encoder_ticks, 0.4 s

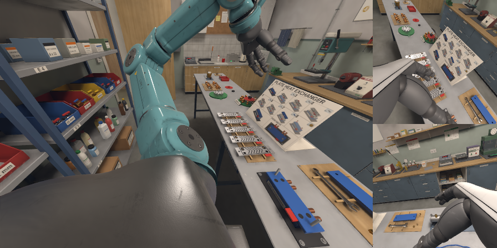R joints 96 45 -42 124 -103 87 -72, 455 -97 420, 14 78 -61, 97 -24 -9, 96, tips 15 -12 123, 21 106 124, 4 106 125. L joints 62 117 -8 119 104 -89 120, 347 451 443, 65 -40 -65, -19 -91 38, 96, tips 15 12 123, 21 -106 124, 4 -106 125. Torso joints 298. Base. Head 86 35. Camera 78 89 511, 6 82 -57, 100 -7 0
3139,2566,1575,3456,876,3035,1234,96,15,-12,123,21,106,124,4,106,125,2755,3374,1958,3396,3235,1032,3412,96,15,12,123,21,-106,124,4,-106,125,298,0,0,2048,3025,2446

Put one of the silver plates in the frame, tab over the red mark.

3138,2567,1575,3456,877,3035,1234,96,15,-12,123,21,106,124,4,106,125,2754,3375,1960,3397,3235,1032,3413,96,15,12,123,21,-106,124,4,-106,125,298,17,110,2049,3025,2446
